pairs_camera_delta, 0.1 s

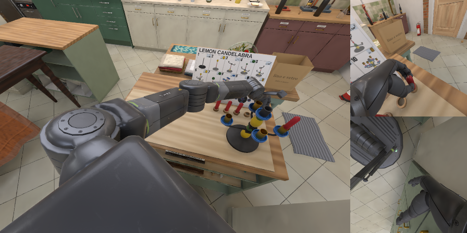R 247 626 429, -47 88 -5, 42 27 87, 96, tips 15 -12 123, 24 105 124, 6 106 125, -10 40 66, -21 39 60. L 481 -39 704, 33 74 58, -68 62 -40, 14, tips 16 -33 123, 24 -63 125, 6 -62 124, -10 -40 62, -21 -39 56. Base. Head 44 53. Camera 1453, 0 -60 -80

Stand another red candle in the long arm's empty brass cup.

R: position x=+0 y=+0 z=+0 rotation rx=+0.0 ry=+0.1 rz=-0.1 thumb thumb_x=+0 thumb_y=+0 thumb_z=+0 index index_x=-1 index_y=+0 index_z=+0 middle middle_x=+0 middle_y=+0 middle_z=+0 ring ring_x=+0 ring_y=+0 ring_z=+0 little little_x=-1 little_y=+0 little_z=+1 | L: position x=+0 y=-1 z=-2 rotation rx=+0.0 ry=+0.1 rz=-0.1 grip=-14 thumb thumb_x=+1 thumb_y=-9 thumb_z=-3 index index_x=-1 index_y=+6 index_z=-2 middle middle_x=+0 middle_y=+5 middle_z=-2 ring ring_x=+0 ring_y=+0 ring_z=-3 little little_x=+1 little_y=+0 little_z=-1 | base forward=+0 left=+0 turn_left=+0.0
